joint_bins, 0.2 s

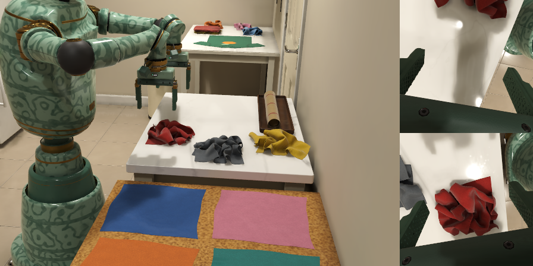R joints 104 53 -92 115 129 -109 7, 448 -229 984, 0 0 -100, -100 -1 0, 101. L joints 91 13 -77 95 128 -127 36, 462 8 983, 1 0 -100, -100 0 -1, 100. Torso joints 294. Base. Camera 712 -1582 1461, -8 92 -38, 99 10 2

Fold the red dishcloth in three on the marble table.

123 129 129 129 124 132 126 209 124 129 128 132 123 131 128 208 128 128 128 128
